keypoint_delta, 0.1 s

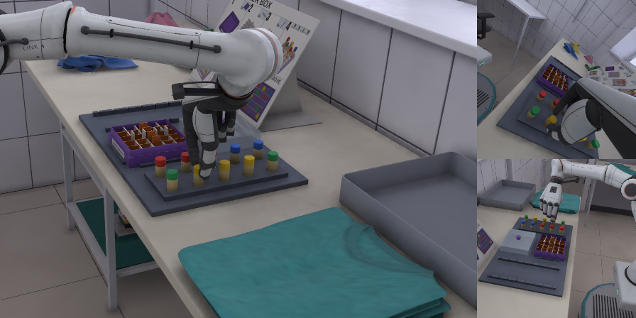R -44 533 1077, -2 100 4, -40 -4 92, 12, tips 22 43 177, 22 91 178, 9 62 105, -14 57 94, -30 55 85. Base. Camera 1460, 2 43 90, 100 -5 0

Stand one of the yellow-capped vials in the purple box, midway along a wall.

R500503500497500506503501494t500505500i500494500m500500499r500500499l500500500 B500500500
